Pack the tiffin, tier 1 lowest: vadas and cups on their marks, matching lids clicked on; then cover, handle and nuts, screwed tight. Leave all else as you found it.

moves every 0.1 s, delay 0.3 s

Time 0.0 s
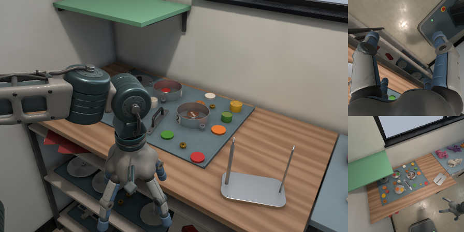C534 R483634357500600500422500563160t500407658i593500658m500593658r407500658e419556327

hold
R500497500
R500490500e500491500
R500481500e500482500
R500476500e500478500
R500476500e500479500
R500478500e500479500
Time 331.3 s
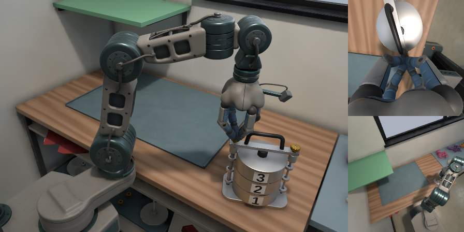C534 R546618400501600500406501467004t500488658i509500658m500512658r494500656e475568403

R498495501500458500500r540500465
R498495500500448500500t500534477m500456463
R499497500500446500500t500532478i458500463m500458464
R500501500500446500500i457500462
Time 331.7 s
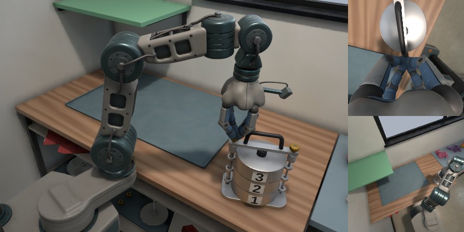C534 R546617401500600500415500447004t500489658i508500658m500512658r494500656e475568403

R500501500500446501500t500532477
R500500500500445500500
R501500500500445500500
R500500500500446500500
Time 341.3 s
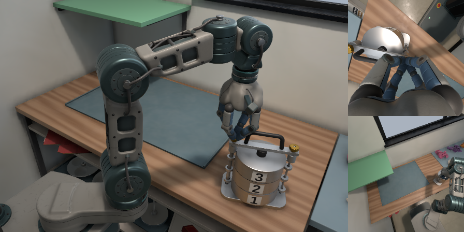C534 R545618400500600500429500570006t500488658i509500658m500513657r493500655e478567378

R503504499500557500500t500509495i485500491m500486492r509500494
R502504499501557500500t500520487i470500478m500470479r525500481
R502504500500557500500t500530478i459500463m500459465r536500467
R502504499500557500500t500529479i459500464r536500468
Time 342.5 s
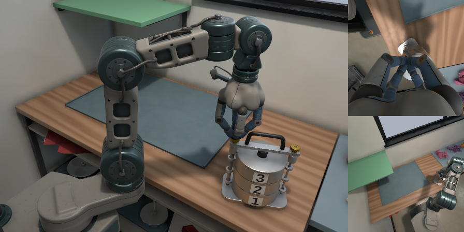C534 R546618401501600500598499481004t500489657i508500657m500512657r495500654e475567392

R498503499500557501500
R498503499500557500500
R497503500500557501500
R497503500500557501500
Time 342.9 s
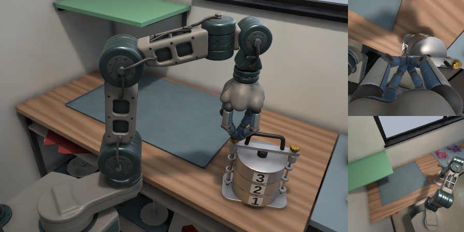C534 R546618401501600500561500421004t500489657i508500657m500512657r495500654e475567396

R497503501500557501500
R498503501500556501500
R498503501500556501500
R498503502500557501500
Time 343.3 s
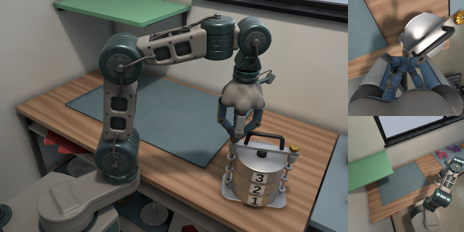C534 R546618400501600500474501403004t500489657i508500657m500512657r495500654e475567400

R499503502500553500500
R499503503500534500500
hold
R500503502
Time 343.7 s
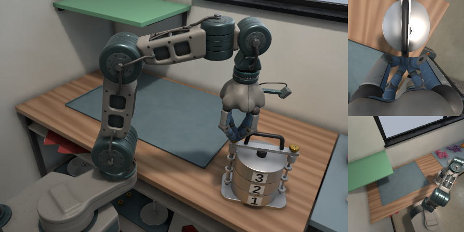C534 R546618400500600500417500444004t500489657i508500657m500512657r495500654e475568402

hold
R500502502
R500498502
R500494502500497500500
R500493501500478500500
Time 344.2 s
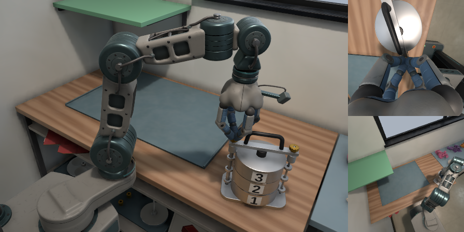C534 R545618400501600500404500471004t500489657i508500657m500512657r495500654e475568403

R500495500500458500500
R500500500500448500500i460500465
R500500500500445500500
R500500500500445500500
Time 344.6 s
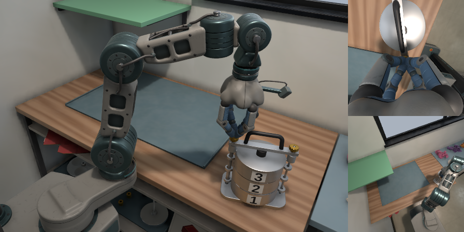C534 R545617401500600500413500450003t500489657i508500657m500511657r495500655e475568402

R500500500500445501500
R500500500500445501500
R500500500500445500500t500528480i461500465m500461467
R500501500500445500500t500523484i467500472m500467474r529500476
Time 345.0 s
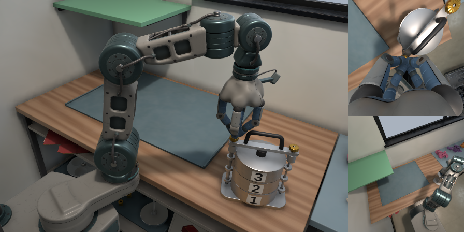C534 R546617401501600500475500403003t500489657i508500657m500511657r495500655e475568400

R500500500500445500500t500517489i474500481m500475482r522500484
R500500500500445500500t500511493i483500488m500483489r514500490
R500500500500445501500t500505497i492500494m500492495r505500496
R500500500500445501500t500500499i499500498m500499498r498500500
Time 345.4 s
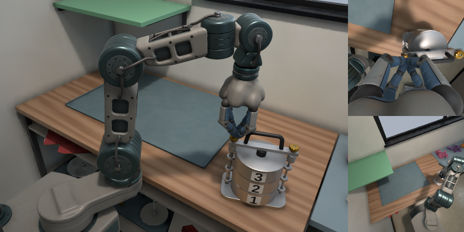C534 R546617401500600499554499416004t500489657i508500657m500511657r495500655e475567397

R500500500500445500500m500499499
R500500500500444500500
R500500500500445500500t500502499i497500499
R500500500500445501500
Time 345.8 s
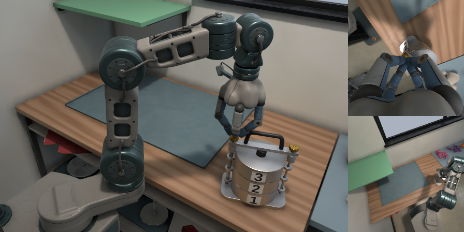C534 R546617401500600500598500481009t500486657i510500656m500514657r492500655e476567393

R500500500500445500500
R500500500500445500500
R500500500500445500500m500496498
R500500500500445500500
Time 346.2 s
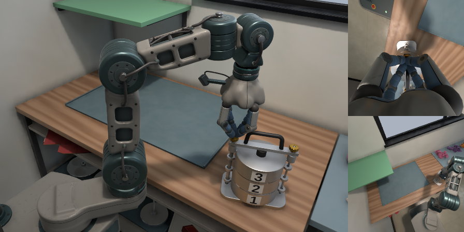C534 R546617401500600500581500559010t500486657i510500657m500514657r492500655e476567388

R500500500500445500500
R500500500500445500500t500503499i496500498
R500500500500445500500
R500500500500445500500
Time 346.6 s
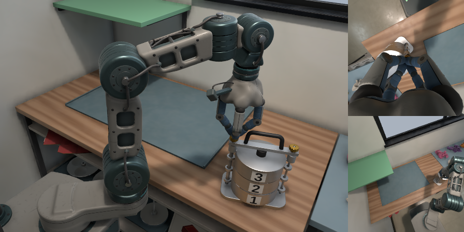C534 R546617401500600500513500599009t500486657i510500657m500514657r492500655e477567383

R500500500500445500500
R500500500500445500500
R500501499500449500500
R500505499500468500500
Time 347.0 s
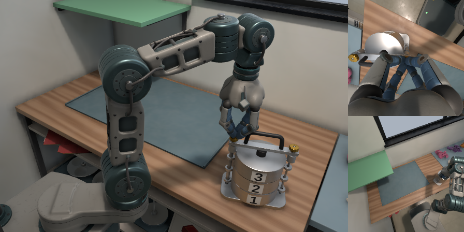C534 R546617401500600500444500583009t500486657i509500657m500514657r492500655e478567379

R500509500500492500500
R500507501500521500500
R501504501500543500500t500504499i495500498m500495499r502500500
R501504501500554500500t500503499i496500499m500497500r501500500
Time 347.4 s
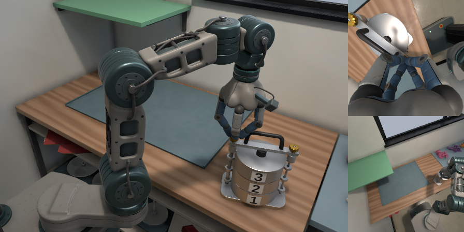C534 R546618400500600500405500530009t500486657i509500657m500514657r492500655e480567375

R502504501500557499500
R502505500499557499500i496500498m500497499
R502505500499557500500
R502505500500557500500
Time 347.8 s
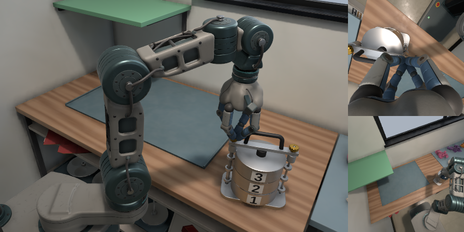C534 R545618401500600501438499578008t500486657i509500657m500513656r492500655e478567378

R503504499500557500500
R503504499499557500500
R503504499499557500500
R503504499500557500500
